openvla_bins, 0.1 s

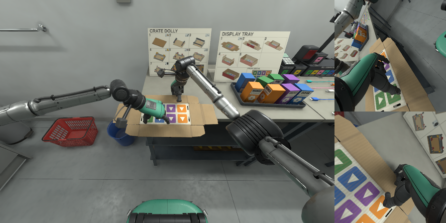R 51 -63 633, 9 88 46, -24 -43 87, 32, tips 15 14 108, 16 80 109, 6 43 74, -10 40 66, -22 39 60. L -47 48 508, -1 51 86, -100 -2 0, 61, tips 15 5 124, 15 -98 125, 6 -44 74, -10 -40 66, -21 -39 60. Base. Head 0 38. Camera 437, 0 -67 -74

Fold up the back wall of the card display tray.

128 128 128 128 128 128 85 128 128 128 128 128 128 128 128 128 128 128 128 128 128 128 129 117 139 150 129 128 162 128 128 128 128 128 128 128 128 128 128 128 128 128 128 128 128 128 128 128 128
